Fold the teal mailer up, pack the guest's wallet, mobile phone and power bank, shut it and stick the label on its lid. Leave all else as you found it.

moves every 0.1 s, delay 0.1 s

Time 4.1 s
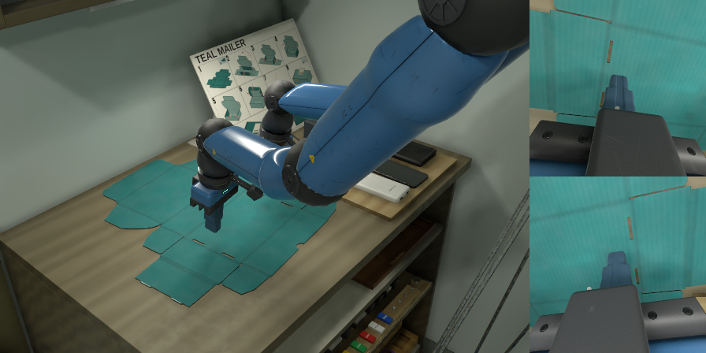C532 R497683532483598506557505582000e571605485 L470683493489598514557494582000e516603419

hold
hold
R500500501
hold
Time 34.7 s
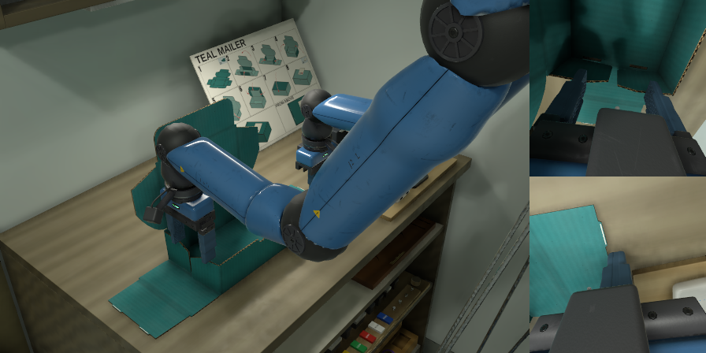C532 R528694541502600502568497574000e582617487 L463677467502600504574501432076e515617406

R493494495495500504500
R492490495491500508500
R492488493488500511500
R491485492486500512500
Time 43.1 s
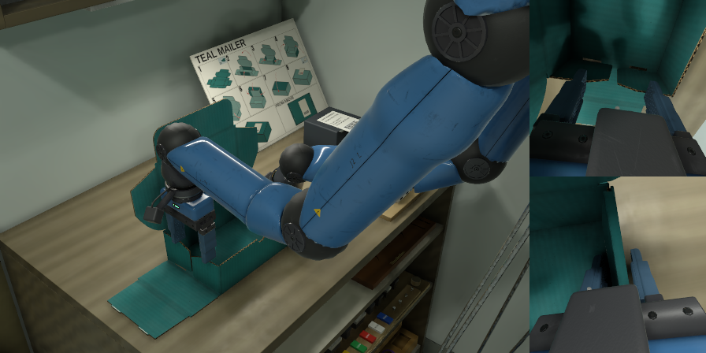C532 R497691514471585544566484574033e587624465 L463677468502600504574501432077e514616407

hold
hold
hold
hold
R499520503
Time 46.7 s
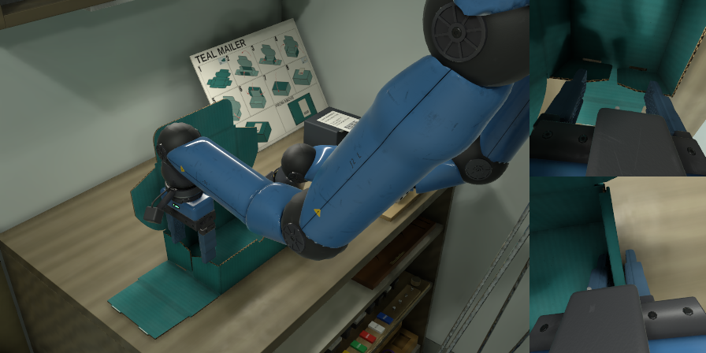C532 R497691515470584545566485573021e588624464 L463677468502600504573501432076e514616407

R497517500
R497519500 L500514497500499499500
L499505497499492499500
L498495496499484499500
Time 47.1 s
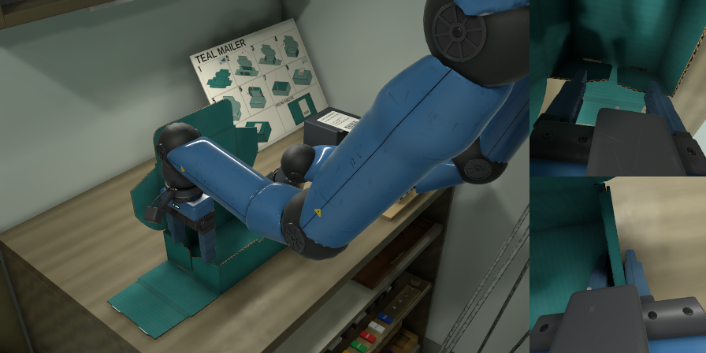C532 R497691515470584545566484573021e587624464 L463677468502600504574501432076e514616407

R499515501 L495486497500481500500
R500512502 L492482496500481500460
R500510502 L490487494499482500460
R500508501503502500500 L489492491499482500460
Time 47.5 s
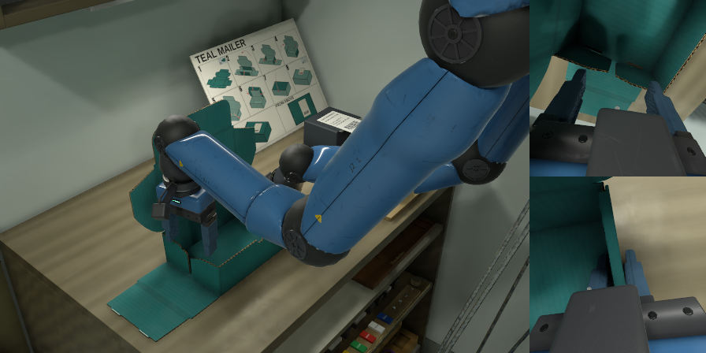C532 R497691514471585544566485574021e587624464 L462670464501600504590500457078e515617404

R499507501 L487496487499481500460
L485500483499481500460
L484502481499482500460
L484504481499482500471
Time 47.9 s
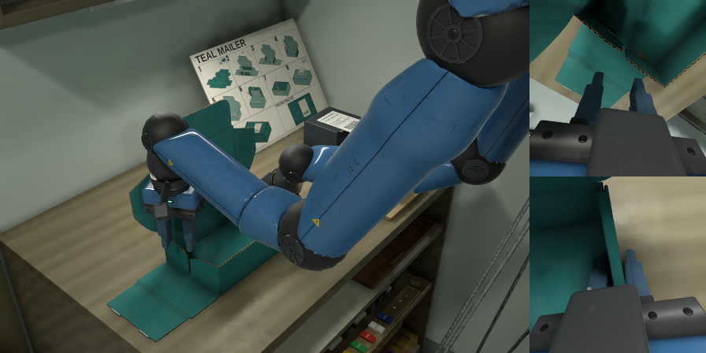C532 R496691514471585544566485574021e587624464 L457668459500600503598500481029e514618403

L484506482499482500500
L484508483499482500500
L483509484499481500500
L483510486499481500500
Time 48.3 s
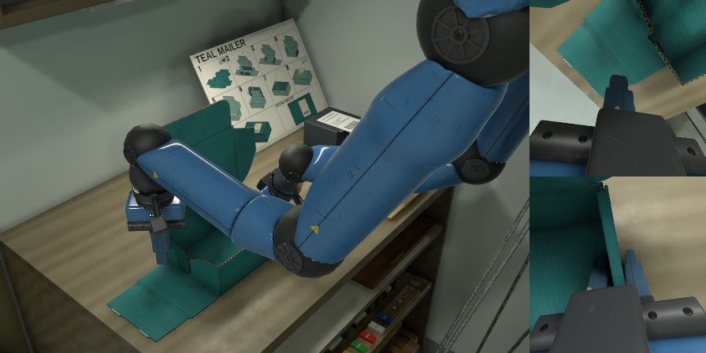C532 R496691514471585544566485574021e587624464 L451670451499600502600500509000e512618400

L483511487499482500500
R500507502 L482512488500482501500
L482513488499482501500
L482515489499482500500
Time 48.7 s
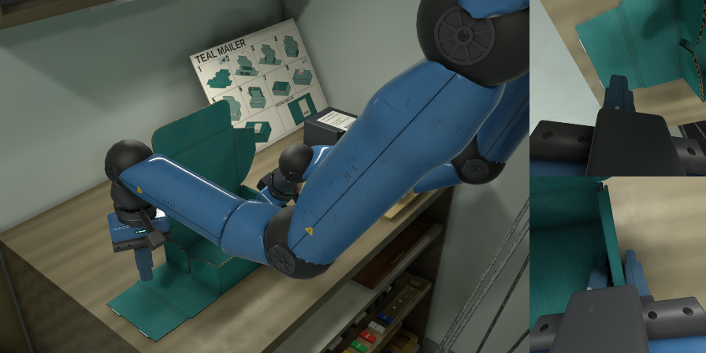C532 R496691514471585544566485573021e587624464 L443674445499600501593501536000e509617398

L482515490499482500500
L482515491499482501500
L482515490499482501500
L484514491500483500500
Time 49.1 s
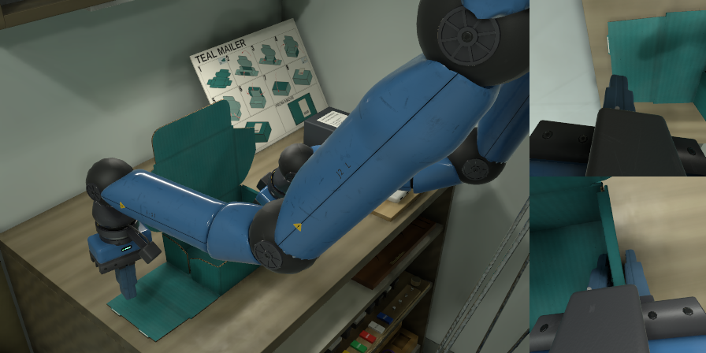C532 R496691514471585544566485573021e587624464 L436681440498600499579502561000e504615399

L489509495500489500500
L496504499
hold
hold
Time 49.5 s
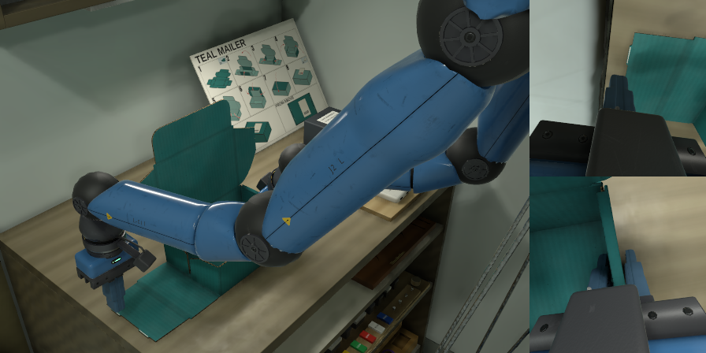C532 R496691514471585544566485573021e587624464 L431684437498600498568503573000e500612399

hold
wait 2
L499500501
hold
hold
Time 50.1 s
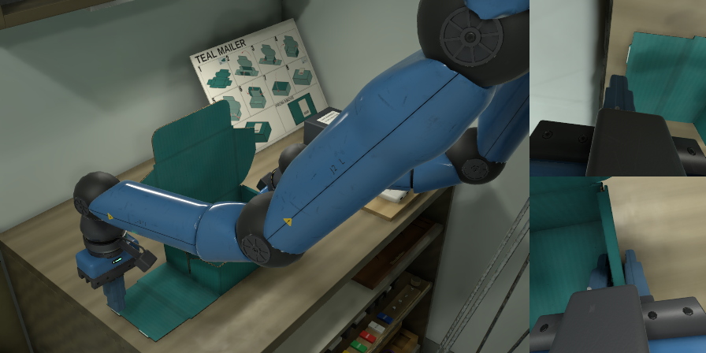C532 R496691514471585544566485573021e587624464 L432684437498600498568503573000e501613399

hold
L500512499500499500500
L501522497500498500500
L501523497500498500500
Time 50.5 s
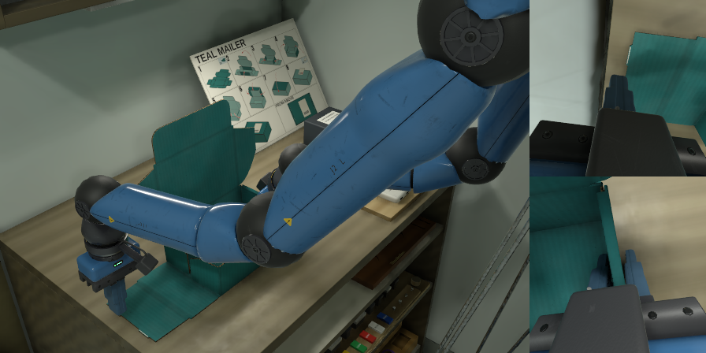C532 R496691514471585544566485573021e587624464 L432687437498600498568503574000e501613399

L500518498
L500514499500499500500
L500510500
L501506502500499500500
